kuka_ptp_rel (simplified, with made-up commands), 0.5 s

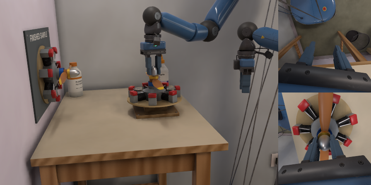R joints -27 36 75 0 -111 105, 572 32 173, 0 0 -100, 98 21 0, 30. L joints -31 -30 138 0 -108 14, 220 130 101, 0 0 -100, 30 95 0, 49. Torso joints 838. Base. Camera 765 1231 396, -10 -96 -25, -99 12 -4

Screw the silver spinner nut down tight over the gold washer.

R: PTP_REL {A1 -0.03, A2 -0.38, A3 0.68, A4 -0.03, A5 -0.09, A6 57.28}
R: GRIP(42.1)
L: PTP_REL {A1 -0.16, A2 -0.07, A3 0.06, A4 -0.02, A5 0.03, A6 0.15}
